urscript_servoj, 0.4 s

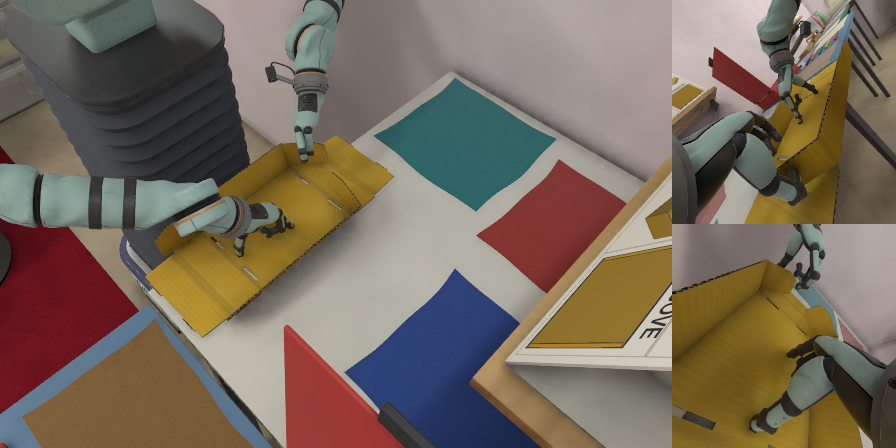R joints 54 37 -73 80 98 -46 -25, 456 -57 10, 0 -1 -100, 18 98 -1, 62, tips 13 -11 102, 13 91 103, 5 37 62. L joints 19 49 -51 116 28 -35 36, 392 101 49, 24 -24 -94, -67 66 -34, 27, tips 13 -12 91, 13 -66 91, 5 -37 63. Torso joints 314. Base. Camera 915 -333 780, -42 41 -81, 71 71 -1
servoj([0.9510, 0.6465, -1.2792, 1.4037, 1.7146, -0.7979, -0.4410]) # right
rq_move(60) # right
set_thumb([0.013, -0.011, 0.102]) # right
set_index([0.013, 0.091, 0.103]) # right
set_middle([0.005, 0.037, 0.062]) # right
servoj([0.3290, 0.8474, -0.8896, 2.0210, 0.4913, -0.6170, 0.6208]) # left
rq_move(170) # left
set_thumb([0.013, -0.012, 0.091]) # left
set_index([0.013, -0.066, 0.091]) # left
set_middle([0.005, -0.037, 0.063]) # left
set_torso([0.314])
set_base([0.000, 0.000, 0.0000])

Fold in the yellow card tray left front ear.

servoj([0.9364, 0.6392, -1.2743, 1.3888, 1.7185, -0.7852, -0.4664]) # right
rq_move(108) # right
set_thumb([0.015, -0.006, 0.103]) # right
set_index([0.013, 0.092, 0.102]) # right
servoj([0.6898, 0.9124, -1.2062, 1.9081, 0.7904, -0.4083, 0.3856]) # left
rq_move(169) # left
